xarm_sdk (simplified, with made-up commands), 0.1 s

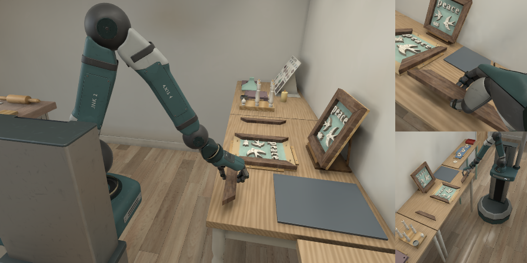R 276 -373 925, 33 1 -94, 5 -100 0, 32, tips 15 23 124, 24 70 125, 6 70 125. Base. Camera -445 -400 1432, 89 18 -42, 21 -98 1
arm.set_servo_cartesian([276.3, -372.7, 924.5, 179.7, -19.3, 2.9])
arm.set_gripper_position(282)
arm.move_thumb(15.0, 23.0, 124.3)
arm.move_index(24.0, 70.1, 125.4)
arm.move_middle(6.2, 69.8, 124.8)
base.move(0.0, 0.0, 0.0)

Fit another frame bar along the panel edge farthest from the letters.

arm.set_servo_cartesian([277.6, -372.7, 924.3, 179.7, -19.1, 2.9])
arm.set_gripper_position(151)
arm.move_thumb(19.0, 53.0, 114.3)
arm.move_index(22.0, 54.1, 121.4)
arm.move_middle(5.5, 55.1, 119.1)
base.move(20.7, 0.0, 0.0)
